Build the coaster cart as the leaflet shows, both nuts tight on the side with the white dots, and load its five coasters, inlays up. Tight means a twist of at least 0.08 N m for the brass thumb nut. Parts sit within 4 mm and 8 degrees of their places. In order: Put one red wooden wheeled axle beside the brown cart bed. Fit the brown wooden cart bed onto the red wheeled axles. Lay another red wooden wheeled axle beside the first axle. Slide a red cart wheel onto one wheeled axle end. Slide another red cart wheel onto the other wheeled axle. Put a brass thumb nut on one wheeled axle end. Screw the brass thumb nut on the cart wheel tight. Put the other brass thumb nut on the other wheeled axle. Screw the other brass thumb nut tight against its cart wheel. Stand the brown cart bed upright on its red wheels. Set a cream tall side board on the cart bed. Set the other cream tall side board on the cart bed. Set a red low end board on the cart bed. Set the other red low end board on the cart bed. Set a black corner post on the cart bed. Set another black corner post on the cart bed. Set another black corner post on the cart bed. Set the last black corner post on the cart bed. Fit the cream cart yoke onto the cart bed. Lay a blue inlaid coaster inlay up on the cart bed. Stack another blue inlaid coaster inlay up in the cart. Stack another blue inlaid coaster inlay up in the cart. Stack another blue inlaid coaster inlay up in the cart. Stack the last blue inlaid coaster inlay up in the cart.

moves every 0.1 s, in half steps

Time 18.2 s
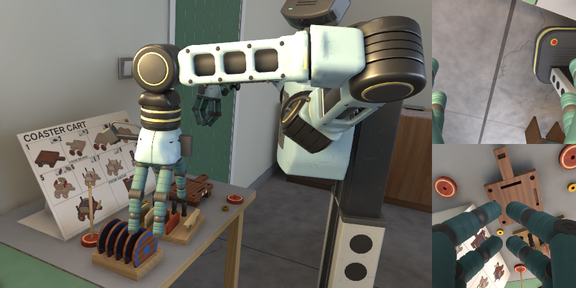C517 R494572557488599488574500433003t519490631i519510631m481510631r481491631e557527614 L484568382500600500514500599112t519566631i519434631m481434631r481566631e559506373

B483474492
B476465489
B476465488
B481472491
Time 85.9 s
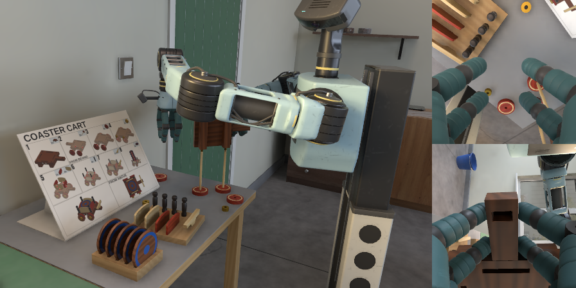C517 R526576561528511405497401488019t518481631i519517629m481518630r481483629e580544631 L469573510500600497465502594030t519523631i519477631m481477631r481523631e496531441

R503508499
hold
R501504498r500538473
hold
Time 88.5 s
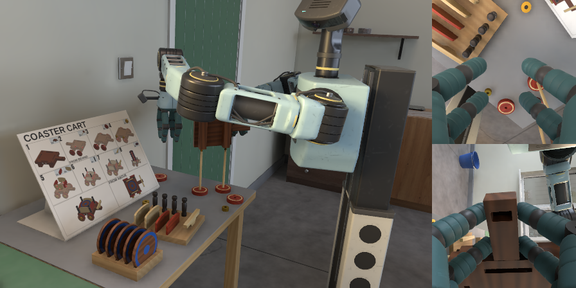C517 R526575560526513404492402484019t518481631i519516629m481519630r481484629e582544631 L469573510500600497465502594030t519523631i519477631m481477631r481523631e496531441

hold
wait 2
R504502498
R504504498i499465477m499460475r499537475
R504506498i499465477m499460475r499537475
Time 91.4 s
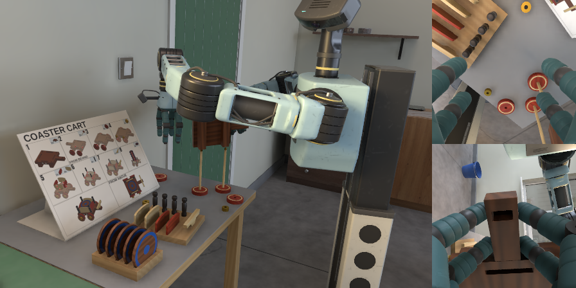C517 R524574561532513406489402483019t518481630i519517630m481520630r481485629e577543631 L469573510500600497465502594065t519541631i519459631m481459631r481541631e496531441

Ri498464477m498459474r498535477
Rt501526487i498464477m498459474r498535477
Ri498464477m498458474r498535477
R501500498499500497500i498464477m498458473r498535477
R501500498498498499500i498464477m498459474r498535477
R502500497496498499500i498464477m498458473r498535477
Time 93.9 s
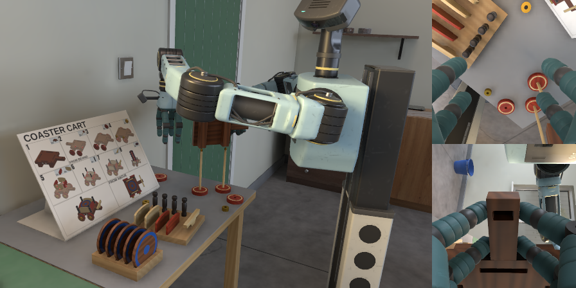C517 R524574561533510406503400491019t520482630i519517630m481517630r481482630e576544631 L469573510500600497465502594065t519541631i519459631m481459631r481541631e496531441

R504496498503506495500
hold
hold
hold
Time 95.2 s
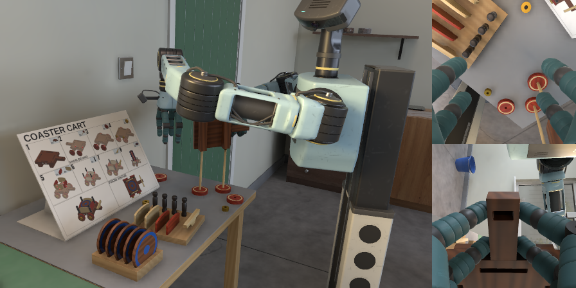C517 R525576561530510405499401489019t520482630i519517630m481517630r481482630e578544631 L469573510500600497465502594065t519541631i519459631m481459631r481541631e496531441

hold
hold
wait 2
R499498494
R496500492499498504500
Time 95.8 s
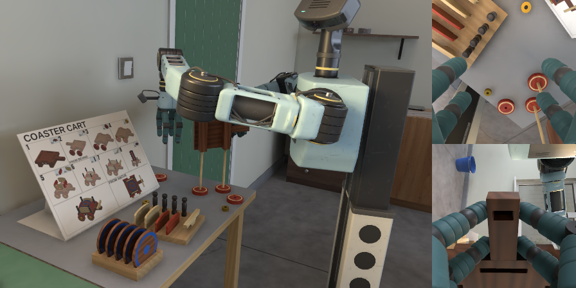C517 R525576561530510405499401489019t520482630i519517630m481517630r481482630e578544631 L469573510500600497465502594065t519541631i519459631m481459631r481541631e496531441

R494500491501498503500
R497500493500500500500
R502500497
R508502498
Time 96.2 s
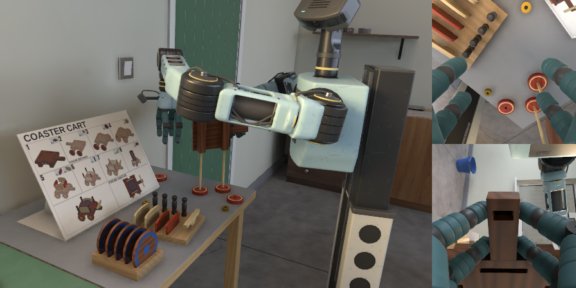C517 R524577560531510405498401489019t520482630i519517630m481517630r481482630e577544631 L469573510500600497465502594065t519541631i519459631m481459631r481541631e496531441

R507506500
R504508501497500501500
R502510501496500502500
R503510502493500503500
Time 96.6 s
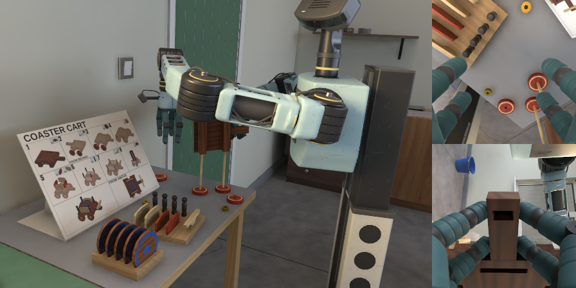C517 R525578561531510405498401489019t520482630i519517630m481517630r481482630e577545631 L469573510500600497465502594065t519541631i519459631m481459631r481541631e496531441

hold
hold
hold
hold
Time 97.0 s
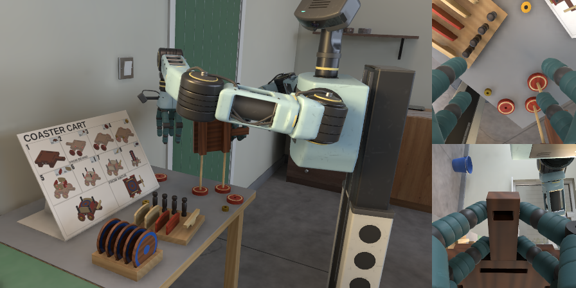C517 R525580561531507405498400492019t520482630i519517630m481517630r481482630e577545631 L469573510500600497465502594065t519541631i519459631m481459631r481541631e496531441

R503506499497500505500
R502516501494500506500
R503524502491500506500
R503526502491498506500e478504497
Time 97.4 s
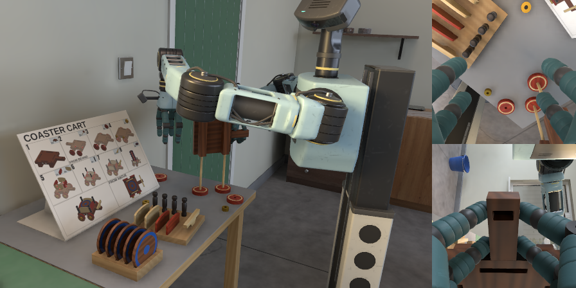C517 R525583562530505405500400495019t520482630i519517630m481517630r481482630e576546631 L469573510500600497465502594065t519541631i519459631m481459631r481541631e496531441

R503534502491500506500
R502542501492500504500
R503554499
R503564499
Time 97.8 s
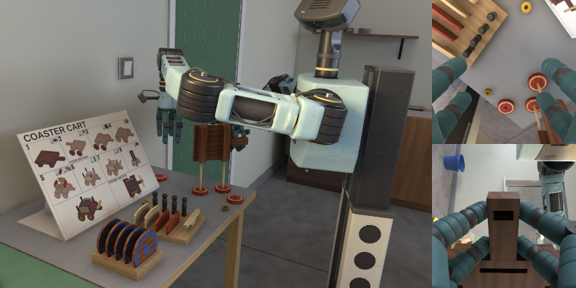C517 R525591562531501405502400499019t520482630i519517630m481517630r481482630e572548630 L469573510500600497465502594065t519541631i519459631m481459631r481541631e496532441

R504572498
R502578497
R502578497
R502576497
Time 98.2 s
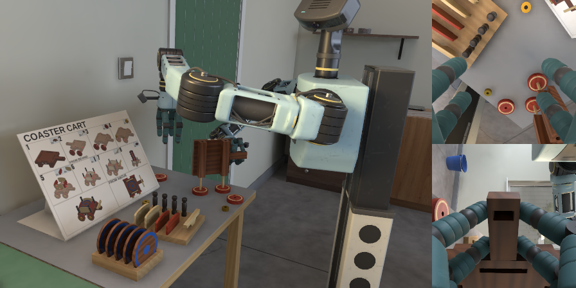C517 R525604563531501405501400500019t520482630i519517630m481517630r481482630e565553628 L469573510500600497465502594065t519541631i519459631m481459631r481541631e496532441

R502566497
R502554497t498525488i501462475e469522484
R502538497
R502526497
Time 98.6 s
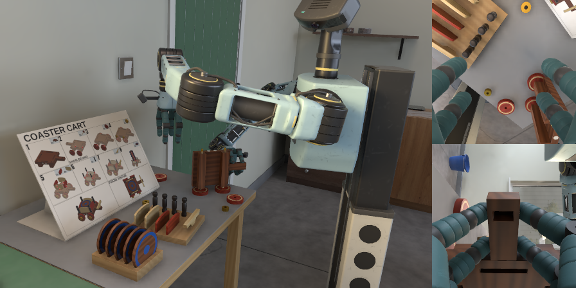C517 R525614562531501405501400500019t518482630i519517630m481517630r481482630e560557625 L469573510500600497465502594065t519541631i519459631m481459631r481541631e496532441

R501516498
R501506498
hold
hold
R501500498
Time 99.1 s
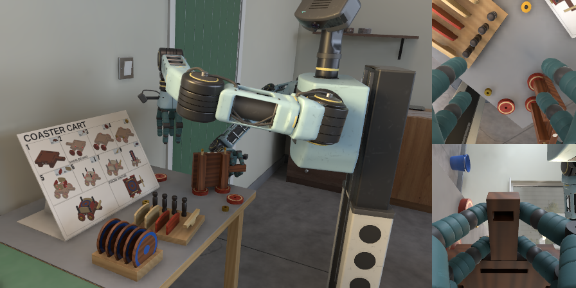C517 R525615562531501405502400500019t518482630i519517630m481517630r481482630e559558624 L469573510500600497465502594065t519541631i519459631m481459631r481541631e496532441

L506500499500498500500
L524504507500490500500
L549512516500480500500
L573528524500470500500
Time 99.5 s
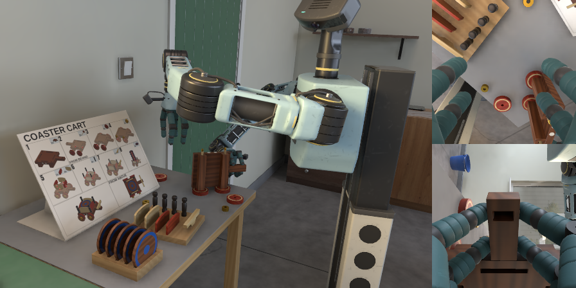C517 R525615562531501405502400500019t518482630i519517630m481517630r481482630e560558624 L474575512500600497458502591065t519541631i519459631m481459631r481541631e496532441

L587544529502462501500
L592558532503456499500
L593566533503454499500
L593570533501452498500
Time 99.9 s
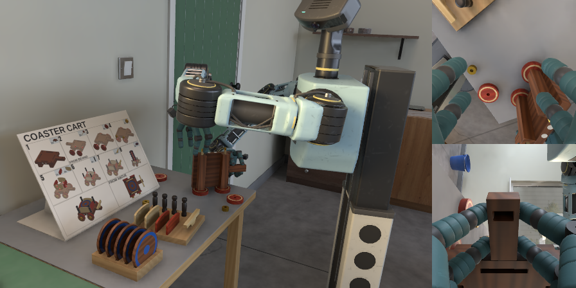C517 R525615562531501405502400500019t518482630i519517630m481517630r481482630e559558624 L489585518500600498436501577065t519541631i519459631m481459631r481541631e495535443

L593572533501452498500
L593574530501452498500
L593574530503454499500
L592574532503454499500
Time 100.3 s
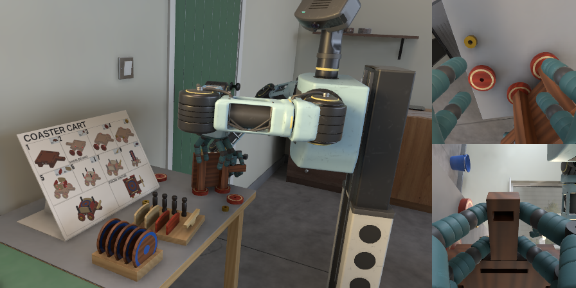C517 R525615562531501405502400500019t518482630i519517630m481517630r481482630e559558624 L505598524500600498417501556065t519541631i519459631m481459631r481541631e495541448

L588576530503454499500
L585576530503452499500
L580574527503454499500
L565568522503462499500
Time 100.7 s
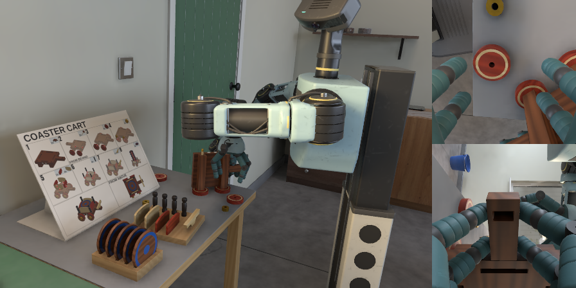C517 R525615562531501405502400500019t518482630i519517630m481517630r481482630e559558624 L519611530500600499405500531065t519541631i519459631m481459631r481541631e496547457

L548558515502470501500
L529536507
L513516502
L504504498501498498500
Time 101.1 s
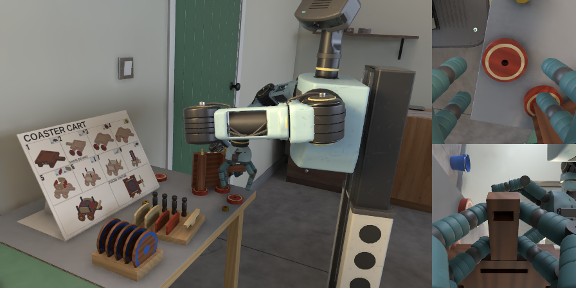C517 R525615562531501405502400500019t518482630i519517630m481517630r481482630e559558624 L524617532500600500402500521065t519541631i519459631m481459631r481541631e497552461

hold
hold
L501524498
L498550499
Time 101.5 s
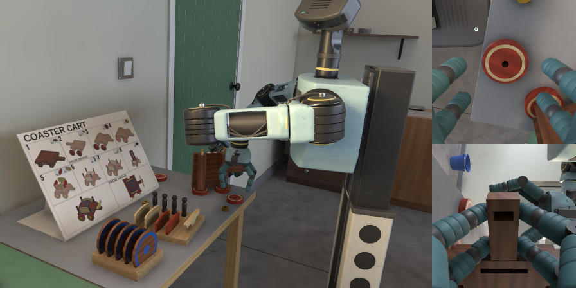C517 R525615562531501405502400500019t518482630i519517630m481517630r481482630e559558624 L524618531501600500402501521065t519541631i519459631m481459631r481541631e497552461

L499566497
L499562497
L501542498
L501522498
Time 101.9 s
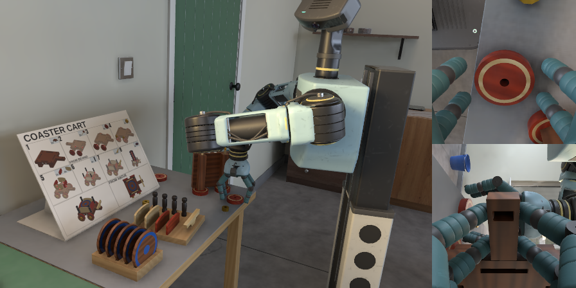C517 R525615562531501405502400500019t518482630i519517630m481517630r481482630e559558624 L524629531501600499402501521065t519541631i519459631m481459631r481541631e498557461

L501508498
hold
hold
Lt500494500i500505500m500506500r500494500
Lt500488500i500511500m500512500r500488500
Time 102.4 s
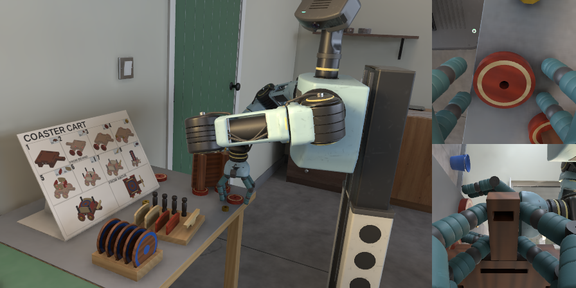C517 R525615562531501405502400500019t518482630i519517630m481517630r481482630e559558624 L524630531501600500402501521064t519540631i519460631m481460631r481540631e499558461

Lt500488500i500511500m500512500r500488500
Lt500497500i500505500m500505500r500495500
Lt500487497i500520495m500520495r500480495
Lt500478493i500534488m500534488r500467488
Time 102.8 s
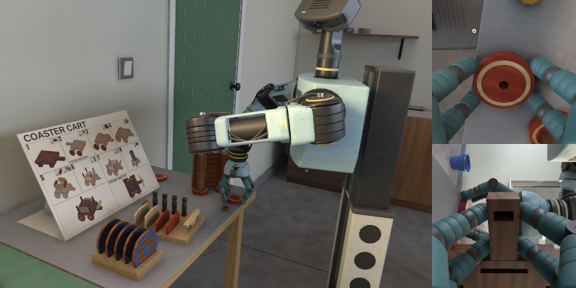C517 R525615562531501405502400500019t518482630i519517630m481517630r481482630e559558624 L524630531501600500402501521043t519530631i519470631m481470631r481529631e499558461

Lt500475491i500537484m500537484r500463484
Lt500480494i500531488m500531488r500469488
Lt499486496i500524491m500523492r500475491
Lt499491498i500519494m500517495r500480494
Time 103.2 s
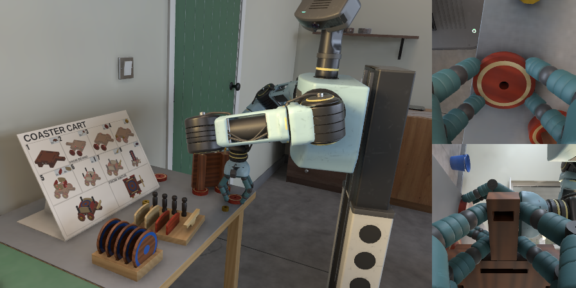C517 R525615562531501405502400500019t518482630i519517630m481517630r481482630e559558624 L524630531501600500402501521036t520525629i519472631m481475630r481528631e499558461

Lt499494499i500515496m500512497r500485496
Lt499497500i500511497m500507498r500488497
L501496498t499501501i500507499m500502500r500492499
L501482498t500501501i500505499m500501500r500494499
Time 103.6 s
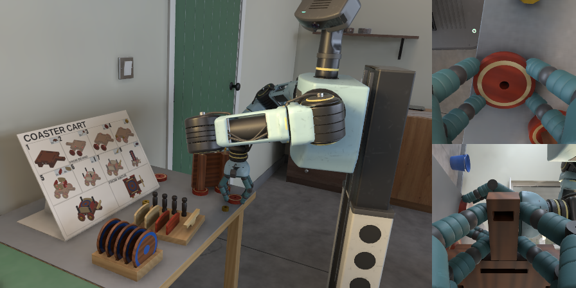C517 R525615562531501405502400500019t518482630i519517630m481517630r481482630e559558624 L524630532501600500402501521038t519526630i519471631m481475630r481529631e499558461

L501464498t500501500i500504499m500499500r500495499e494474501
L501438498500504500500i500503499e493464500
L502416501500510500500r500495499
L504396505500518500500t500497499i500509498m500505499r500490498
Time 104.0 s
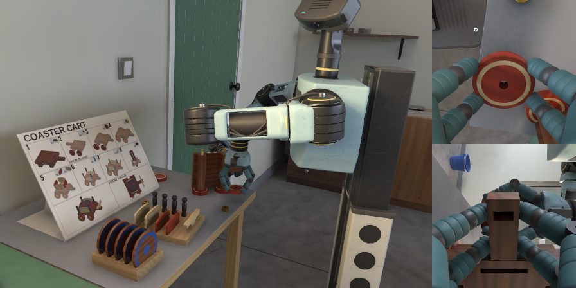C517 R525615562531501405502400500019t518482630i519517630m481517630r481482630e559558624 L524619532500600500403500524040t519527630i519470631m481473630r481529631e497552461

L504382508500524500500t500494499i500514497m500510498r500486497
L507374514500528500500t500493499i500515497m500512498r500484496
L509372523500528500500t500494499m500511498r500485496
L510374535500530500500t499495499i500512498m500510498r500487497
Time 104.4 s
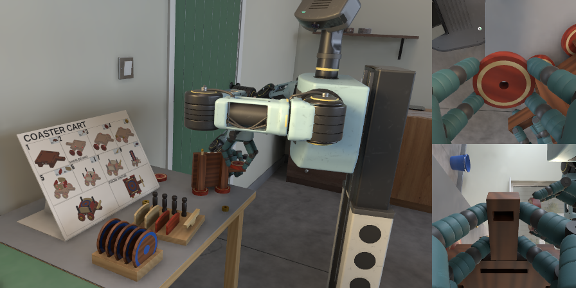C517 R525615562531501405502400500019t518482630i519517630m481517630r481482630e559558624 L525597535500600500408500539039t519527630i519471631m481473631r481528631e497543463

L512380547498530499500i500511498m500509498r500489497
L512394565498532499500t499495499i500510498r500489498
L509416580500534500500i500511497r500488497
Rt501525488i499462474m499462475r499539475 L496454589500534500500t500492499i500513497m500513497r500486497
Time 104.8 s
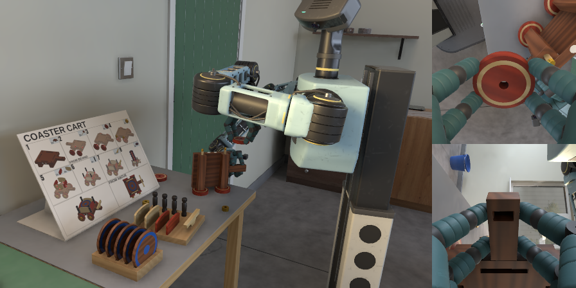C517 R525615562531501405502400500019t518482630i519517630m481517630r481482630e559558624 L526580547500600499417501556041t519528630i519471631m481472631r481528631e501534473

L483490587502532501500t500490498i500516496m500516496r500484496
L470518567502524501500m500517496r500483496
L464530543
L472526520502506501500t499491498i501515496m501516496r501485496
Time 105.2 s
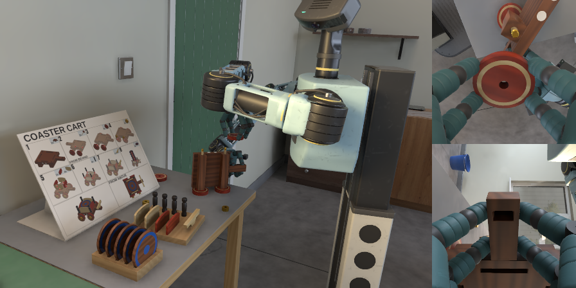C517 R525615562531501405502400500019t519482630i519517630m481517630r481482630e559558624 L521582558501600499425501567040t519528631i519471631m481472631r481528631e506534483

Lt499492498i501514496m501515496
L496504499i501514497m501514496r501486496
Li501513497
L501500498502500501500i501514497m501514496r501486496
L498502496501500503500t499491498i501515496m501516496r501484496
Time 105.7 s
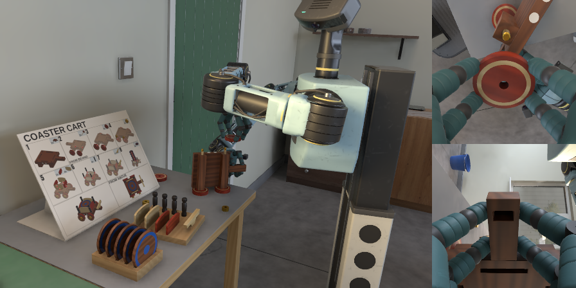C517 R525615562531501405502400500019t519482630i519517630m481517630r481482630e559558624 L520584558500600499426501567040t519528630i519471631m481472631r481528631e506535483

L486510481499500509500
L472518467498500513500
L468526462497500515500
L473526468497500512500
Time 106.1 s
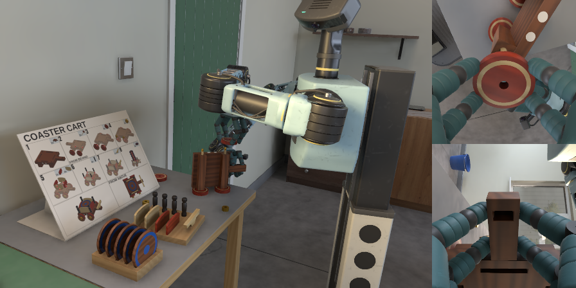C517 R525615562531501405502400500019t519482630i519517630m481517630r481482630e559558624 L516586555495600499426497567040t519528630i519471631m481472631r481528631e504535480

L486526478497500508500
L497522491
L501520496
L503516499
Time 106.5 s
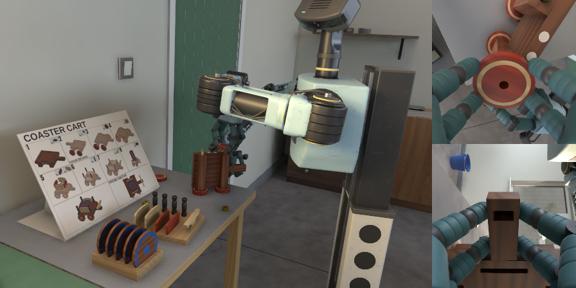C517 R525615562531501405502400500019t519482630i519517630m481517630r481482630e559558624 L514590552491600497426495567040t519528630i519471631m481472631r481528631e503536478

L501510498
hold
L502502497
L502500497
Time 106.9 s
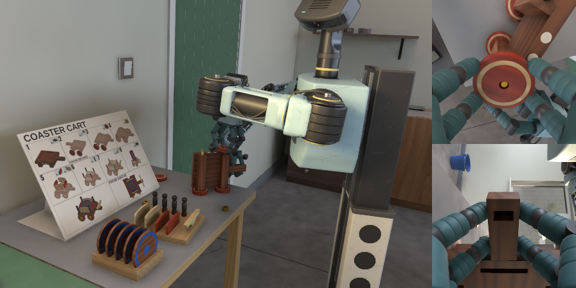C517 R525615562531501405502400500019t519482630i519517630m481517630r481482630e559558624 L514592552491600497426495567040t519528630i519472631m481472631r481528631e503537479

hold
L501500498501500498500
L499508497502500489500
L499516494506500480500t499493499i501512498m501512497r501488497
L499514494505500482500t500498499i500504499m500504499r500496499
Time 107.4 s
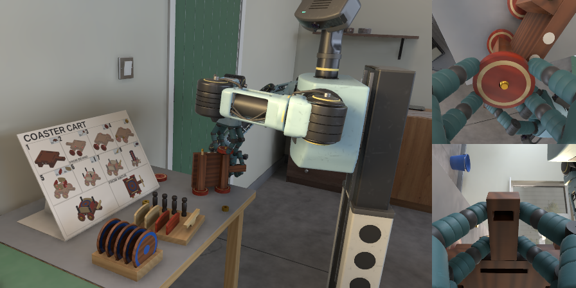C517 R525615562531501405502400500019t519482630i519517630m481517630r481482630e559558624 L514593552494600498426497567040t519528630i519471631m481472631r481528631e502538477

L501508496t500501500i500499500m500499500r500501500
Lt500503500i500497500m500497500r500503500
Lt500505500i500495500m500495500r500505500
Lt500508500i500492500m500492500r500508500
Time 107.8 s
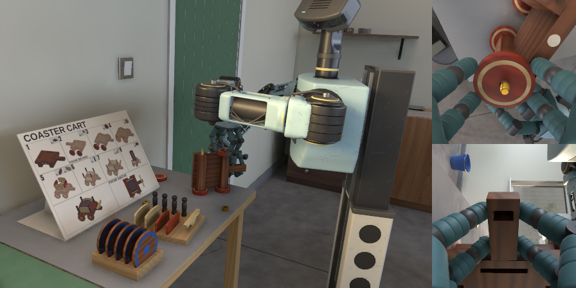C517 R525615562531501405502400500019t519482630i519517630m481517630r481482630e560558624 L514595552501600500426500567047t519532630i519468631m481469631r481531631e502540476

Li500494500
Lt500503500m500496500r500504500
Li500499500
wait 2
R501500498501500498500t500513495i500478490m500479490r500522490
Rt500501500i500501500m500499500r500499500
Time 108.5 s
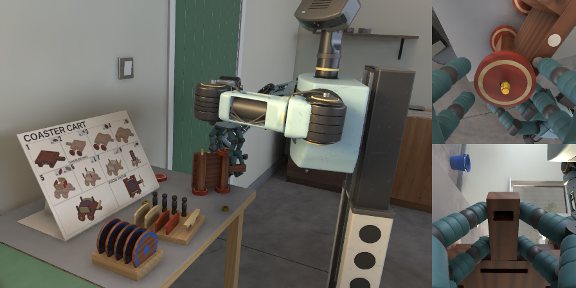C517 R525615562531501405502400500019t519482630i519517630m481517630r481482630e559558624 L514595552500600500426500567058t519537630i519463631m481463631r481537631e502540476

Rt500498500i500502500m500502500r500498500
Rt500496500i500503500m500503500r500496500
Rt500489500i500509500m500510500r500489500
Rt500489501i500511501m500512500r500489501
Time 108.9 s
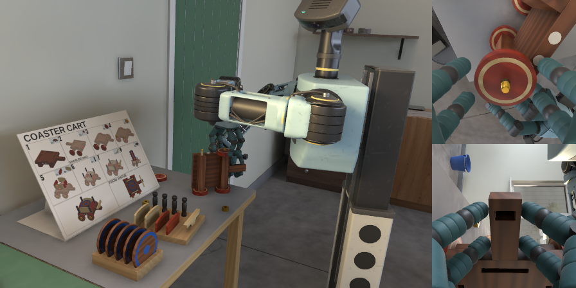C517 R525615562531501405501400499027t519479630i519522630m481521631r481479630e559558624 L514595552500600500426500567058t519537630i519463631m481463631r481537631e502540476

Rm500509500r500492501
Ri500505501
Ri500501500m500501500
hold
Rr500499500
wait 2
R493498524 L501474498
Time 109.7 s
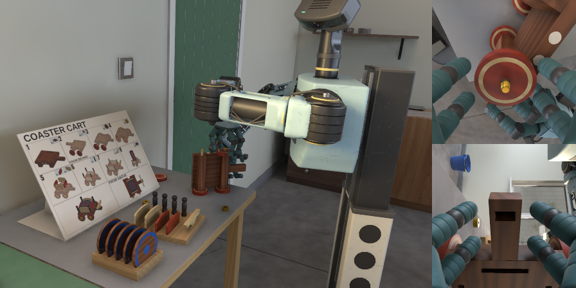C517 R525615562531501405501400499045t519469631i519531631m481531631r481469631e559558624 L514595552500600500426500567058t519537630i519463631m481463631r481537631e502540476

R484498549 L501448498
R468498558508498503500 L497432493
R458496549516494506500 L492432483500498500500
R444494530525490509500 L474442456500492500500
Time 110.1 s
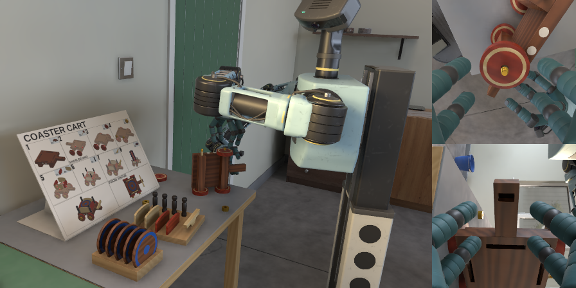C517 R520615571532505405503400496045t519469631i519531631m481531631r481469631e557558624 L513585551500600500426500567058t519537630i519463631m481463631r481537631e502536475

R438492514534488513500 L454454428500486500500
R433492503540486515500 L436466405500482500500
R431492499544484517500t500499500i500502500m500501500r500499500 L428474392500480500500
R429492498544484520500 L424482387498480499500
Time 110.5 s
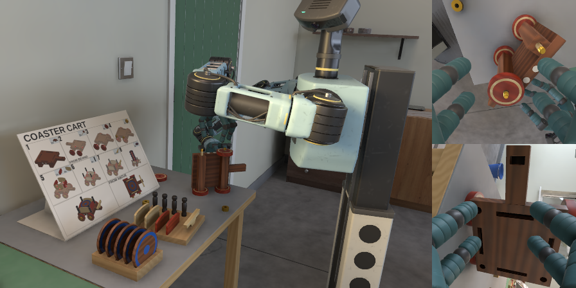C517 R511615574537524410510403478045t519469631i519531631m481531631r481469631e550554621 L505579540500600501421500561058t519537630i519463631m481463631r481537631e497533461

R430492497543486522500t500497500i500503500m500502500r500497500e448462473 L424486387498478499500
R430492494543486522500i500502500r500498500 L424490387498478499500
R430492494543486522500t500497500i500503500m500503500r500497500 L425490385498478499500
R428494493542486523500 L423494384498480499500
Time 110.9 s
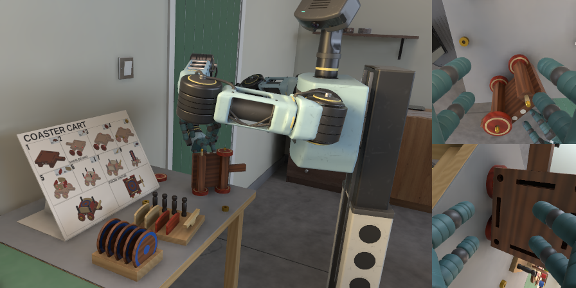C517 R496614574540554426527416453051t519466631i519533631m481533631r481467631e542548616 L490576518501600501413500549058t519537630i519463631m481463631r481537631e496533442

R429494491539486524500t500497500i500503500m500504500r500497500 L423496384497480501500
R429496491539484524500 L424502387497478501500
R430496489540484527500t500497500i500503500m500503500r500497500 L428506392497478501500
R430496489540486527500 L442512411499482502500
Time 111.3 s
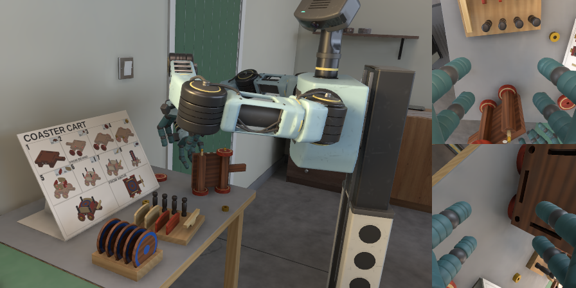C517 R484614573537575445542433439057t519463631i519536631m481536631r481464631e534543609 L477576499501600501407500538058t519537630i519463631m481463631r481537631e498535427

R430496489539486528500t500498500i500503500m500503500r500497500 L456518432499486502500
R432498491538486530500 L476514460
R432498491538484530500t500497500i500503500m500503500r500496500
R435500490537484532500
